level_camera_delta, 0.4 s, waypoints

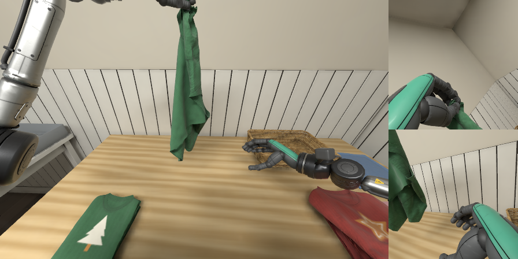R 193 313 343, -78 59 21, 1 -33 95, 61, tips 15 9 124, 21 85 125, 4 85 125, -13 86 121, -27 87 110. L -19 -96 408, 75 55 38, -50 83 -24, 0, tips 18 -47 121, 24 -59 126, 5 -56 124, -12 -52 122, -27 -55 109. Base. Head 0 24. Camera 533, 0 51 86, 100 0 0

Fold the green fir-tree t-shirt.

R493501510487497511501t500501500i500500500m500500500r500500500l500500500 L499495492499514500500t502476486i497520492m500507497r500500500l500499500 B500500500 E500501
